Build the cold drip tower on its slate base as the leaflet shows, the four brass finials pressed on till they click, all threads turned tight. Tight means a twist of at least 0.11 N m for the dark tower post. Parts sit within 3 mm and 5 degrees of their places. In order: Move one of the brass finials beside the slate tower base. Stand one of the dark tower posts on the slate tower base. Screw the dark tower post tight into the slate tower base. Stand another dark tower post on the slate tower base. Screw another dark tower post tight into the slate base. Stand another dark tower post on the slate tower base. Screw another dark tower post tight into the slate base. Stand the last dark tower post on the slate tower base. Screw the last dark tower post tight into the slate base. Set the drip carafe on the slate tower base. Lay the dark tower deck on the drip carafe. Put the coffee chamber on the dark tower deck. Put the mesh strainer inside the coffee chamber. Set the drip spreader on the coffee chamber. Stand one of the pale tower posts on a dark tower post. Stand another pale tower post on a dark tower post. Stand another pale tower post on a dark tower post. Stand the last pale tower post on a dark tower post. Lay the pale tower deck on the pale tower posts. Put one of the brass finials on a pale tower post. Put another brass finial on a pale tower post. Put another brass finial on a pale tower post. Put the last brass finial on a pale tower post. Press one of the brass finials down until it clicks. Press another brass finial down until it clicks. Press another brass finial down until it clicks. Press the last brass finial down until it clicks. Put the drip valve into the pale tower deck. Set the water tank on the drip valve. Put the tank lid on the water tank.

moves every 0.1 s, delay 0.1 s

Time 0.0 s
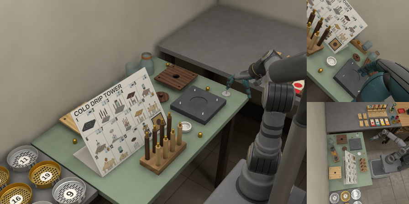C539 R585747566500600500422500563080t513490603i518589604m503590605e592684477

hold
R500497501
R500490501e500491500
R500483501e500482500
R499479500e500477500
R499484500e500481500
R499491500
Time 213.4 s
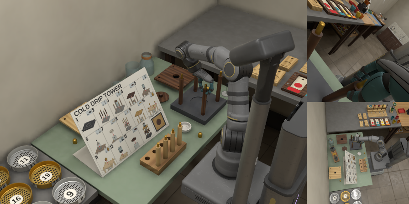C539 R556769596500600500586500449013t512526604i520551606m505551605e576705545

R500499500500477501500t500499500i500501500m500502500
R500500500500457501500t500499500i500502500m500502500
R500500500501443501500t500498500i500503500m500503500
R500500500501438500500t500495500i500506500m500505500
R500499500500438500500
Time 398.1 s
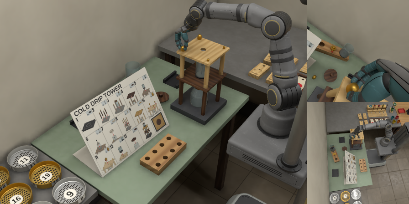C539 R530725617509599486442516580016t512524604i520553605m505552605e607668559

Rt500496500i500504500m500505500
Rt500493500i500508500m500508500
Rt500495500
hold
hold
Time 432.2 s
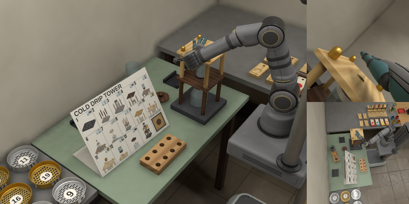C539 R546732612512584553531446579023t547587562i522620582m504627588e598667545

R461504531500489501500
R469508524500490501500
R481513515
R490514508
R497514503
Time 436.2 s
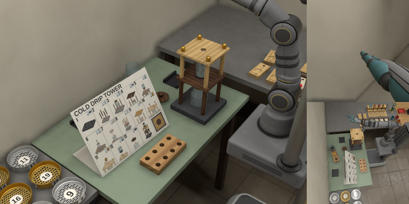C539 R534658624481584550482447583023t547587562i522620582m504627588e612663541

R525493498500485501500
R521498499500487500500
R521503499500486500500
R526508498500483500500
R530515498500480500500
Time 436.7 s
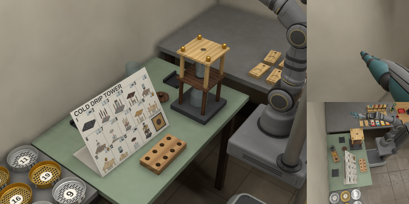C539 R545654622469584545462446575023t547587562i522620582m504627589e624662535

R532524498500478500500e534506492
R529536499500477500500e537509498
R526546499499477500500e541511506
R521556500499478500500e544514515
R516562500499480499500e543517521
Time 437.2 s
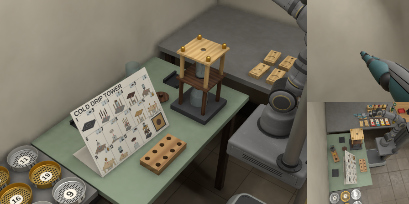C539 R557666621456584533440445559023t547587562i522620582m504627589e640665532

R513566501500481499500e541521526
R511567501500482499500
R511567501500482500500
R511567501500482500500
R511567500500482499500
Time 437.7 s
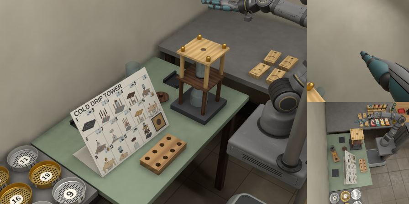C539 R564694620448584518426446539023t547587562i522620582m504627589e658675544

R511566500500482499500
R509563500500484499500
R507557500500488500500
R504544500500493499500
R502529500
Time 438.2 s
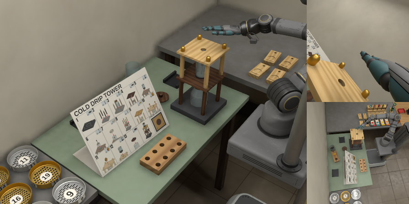C539 R568723620445583505418445519023t547587562i522620582m504627589e669691559

R500515501500499499500
hold
hold
hold
hold
R500503500
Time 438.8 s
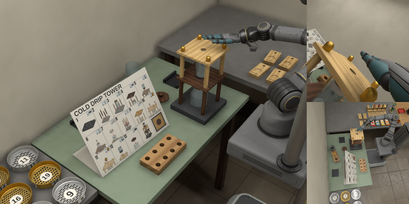C539 R569731620446584503418446516023t547587562i522620582m504627589e671695562

R500507500
R500512500
R499515501
R499515501
R499512501
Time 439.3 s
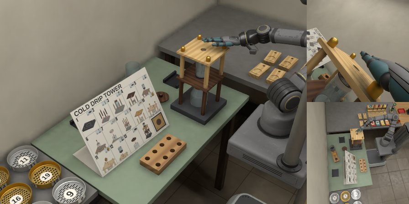C539 R569735620445584503418446517023t547587562i522620582m504627589e671696563

R499510500
R499510500
R499510501
R499511502
R498513502
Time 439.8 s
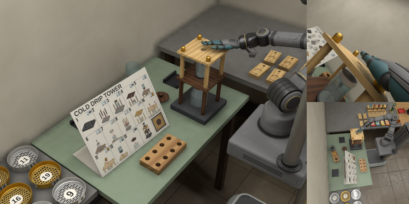C539 R569738620446584503417446516023t547587562i522620582m504627589e672698564

R498514502
R498513502
hold
R498508501
R499502500
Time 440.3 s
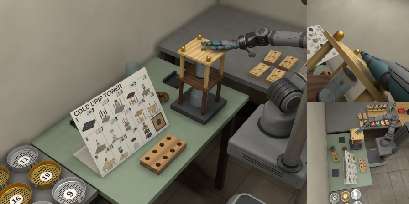C539 R569739620448585504416448516023t547587562i522620582m504627589e671697565

R499497500
R499494499
R499494499
R500495500499500502500
hold
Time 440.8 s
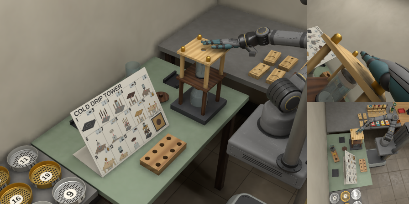C539 R569737619446584503417447516023t547587562i522620582m504627589e671697564

hold
hold
R498496501
R496491502500498500500
R491488506500495500500
R485489511500491500500
